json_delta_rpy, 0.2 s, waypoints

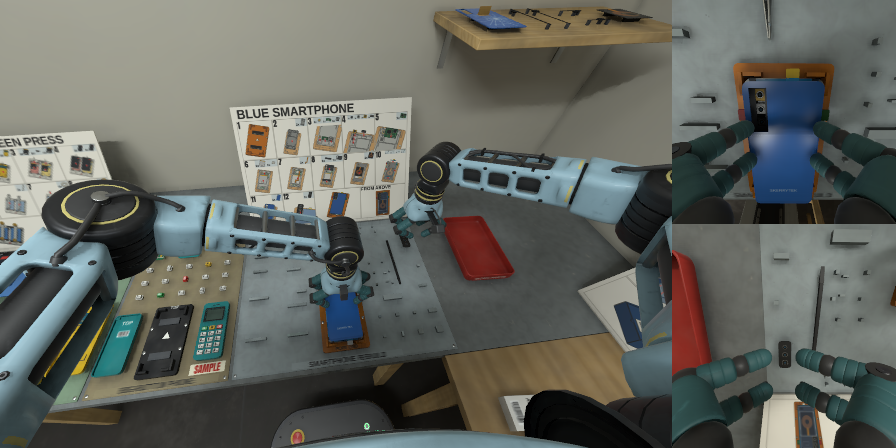R 508 -266 75, 0 0 -100, -1 100 0, 20, tips 19 -18 110, 19 18 109, -19 18 109, -19 -19 110. L 378 -55 31, 0 0 -100, -1 -100 0, 54, tips 19 35 117, 19 -36 118, -19 -35 118, -19 35 118. Base. Head -8 50. Camera 131 -12 600, 64 -8 -77, -13 -99 0

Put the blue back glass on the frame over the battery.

{"right": {"position": {"x": 0.0, "y": 0.2, "z": 0.1}, "thumb": {"thumb_x": 0.0, "thumb_y": 0.0, "thumb_z": -0.1}, "index": {"index_x": 0.0, "index_y": 0.1, "index_z": -0.1}, "middle": {"middle_x": 0.0, "middle_y": 0.1, "middle_z": -0.1}, "ring": {"ring_x": 0.0, "ring_y": -0.1, "ring_z": -0.1}}, "left": {"position": {"x": 0.1, "y": 0.2, "z": -4.6}, "rotation": {"roll": -0.4, "pitch": 0.0, "yaw": -0.4}, "grip": 0.35, "thumb": {"thumb_x": 0.0, "thumb_y": -6.1, "thumb_z": -1.2}, "index": {"index_x": 0.0, "index_y": 8.9, "index_z": -2.1}, "middle": {"middle_x": 0.0, "middle_y": 8.9, "middle_z": -2.1}, "ring": {"ring_x": 0.0, "ring_y": -8.1, "ring_z": -2.1}}, "base": {"forward": 0.1, "left": 0.0, "turn_left": 0.0}}
